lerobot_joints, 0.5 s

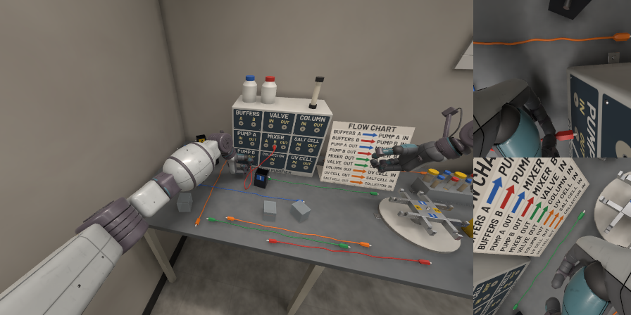R joints 43 54 15 96 81 -93 105, 696 -527 1044, 39 86 -32, 24 -43 -87, 7, tips 24 39 133, 26 78 136, 8 54 93. L joints 87 11 -57 61 69 -69 140, 924 -129 859, 25 -90 -37, 3 -37 93, 0, tips 24 -49 134, 28 -66 136, 9 -55 83. Torso joints 442. Base. Camera 221 -6 1414, 82 -6 -58, -7 -100 0
{"right_j1.pos": 43.3, "right_j2.pos": 54.2, "right_j3.pos": 14.9, "right_j4.pos": 96.3, "right_j5.pos": 80.6, "right_j6.pos": -93.2, "right_j7.pos": 104.6, "right_grip.pos": 6, "right_thumb_x.pos": 24.2, "right_thumb_y.pos": 38.6, "right_thumb_z.pos": 133.4, "right_index_x.pos": 26.2, "right_index_y.pos": 77.6, "right_index_z.pos": 135.5, "right_middle_x.pos": 8.1, "right_middle_y.pos": 54.0, "right_middle_z.pos": 92.7, "left_j1.pos": 87.1, "left_j2.pos": 11.5, "left_j3.pos": -57.5, "left_j4.pos": 61.1, "left_j5.pos": 68.8, "left_j6.pos": -69.0, "left_j7.pos": 139.8, "left_grip.pos": 0, "left_thumb_x.pos": 23.7, "left_thumb_y.pos": -48.6, "left_thumb_z.pos": 133.6, "left_index_x.pos": 27.6, "left_index_y.pos": -65.6, "left_index_z.pos": 136.3, "left_middle_x.pos": 8.8, "left_middle_y.pos": -54.7, "left_middle_z.pos": 83.2, "t1.pos": 441.9, "forward.pos": 0.0, "left.pos": 0.0, "turn_left.pos": 0.0}

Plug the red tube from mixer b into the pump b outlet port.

{"right_j1.pos": 43.6, "right_j2.pos": 54.2, "right_j3.pos": 14.5, "right_j4.pos": 95.8, "right_j5.pos": 80.5, "right_j6.pos": -93.2, "right_j7.pos": 104.4, "right_grip.pos": 6, "right_thumb_x.pos": 24.3, "right_thumb_y.pos": 38.0, "right_thumb_z.pos": 133.4, "right_index_x.pos": 25.8, "right_index_y.pos": 77.2, "right_index_z.pos": 135.4, "right_middle_x.pos": 8.0, "right_middle_y.pos": 54.0, "right_middle_z.pos": 92.2, "left_j1.pos": 88.3, "left_j2.pos": 9.1, "left_j3.pos": -57.1, "left_j4.pos": 55.8, "left_j5.pos": 69.3, "left_j6.pos": -68.6, "left_j7.pos": 137.0, "left_grip.pos": 0, "left_thumb_x.pos": 26.2, "left_thumb_y.pos": -64.1, "left_thumb_z.pos": 125.0, "left_index_x.pos": 31.0, "left_index_y.pos": -49.2, "left_index_z.pos": 125.3, "left_middle_x.pos": 8.8, "left_middle_y.pos": -54.7, "left_middle_z.pos": 83.1, "t1.pos": 442.0, "forward.pos": -0.2, "left.pos": 0.1, "turn_left.pos": 0.0}
